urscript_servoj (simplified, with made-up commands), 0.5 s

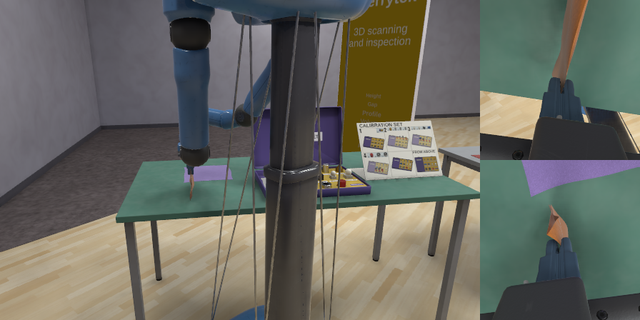R joints -19 31 64 0 -95 49, 586 -43 136, 0 -1 -100, -50 -87 1, 2. L joints -26 4 103 0 -106 -5, 418 54 136, 0 0 -100, -51 -86 0, 2. Torso joints 801. Base. Camera -799 722 594, 76 -58 -29, -61 -79 -1
right: servoj([-0.3284, 0.5332, 1.1156, -0.0028, -1.6546, 0.8533])
right: rq_move(250)
left: servoj([-0.4507, 0.0643, 1.7938, -0.0035, -1.8577, -0.0806])
left: rq_move(249)
set_torso([0.801])
set_base([0.000, 0.000, 0.0000])

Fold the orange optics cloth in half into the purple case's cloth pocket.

right: servoj([-0.3278, 0.5337, 1.1142, -0.0025, -1.6537, 0.8524])
right: rq_move(252)
left: servoj([-0.4511, 0.0652, 1.7925, -0.0039, -1.8575, -0.0799])
left: rq_move(250)
set_base([-0.061, -0.103, -0.0001])
